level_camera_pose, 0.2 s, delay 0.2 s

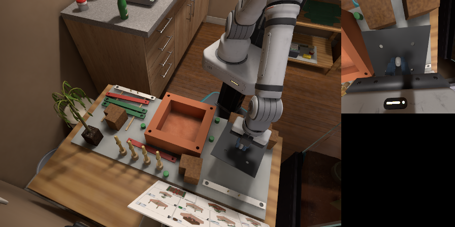R 247 653 314, 0 100 -1, 85 0 -53, 15. Camera 797, -1 82 57, 100 1 0
R562663329500600499585500447015

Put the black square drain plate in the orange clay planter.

R542657342500600500588500452000
